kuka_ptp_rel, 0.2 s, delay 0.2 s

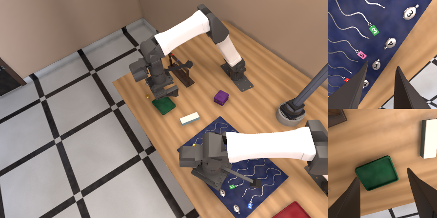R joints 0 27 73 82 88 -2, 398 -295 916, -3 4 -100, -4 100 4, 75. L joints 28 34 66 80 89 -31, 408 139 894, 0 -2 -100, 85 52 -1, 44. Camera 561 291 1682, -9 -55 -83, -91 38 -15

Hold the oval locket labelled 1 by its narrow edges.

L: PTP_REL {A1 1.08, A2 3.91, A3 -3.88, A4 -0.07, A5 0.00, A6 -0.20}
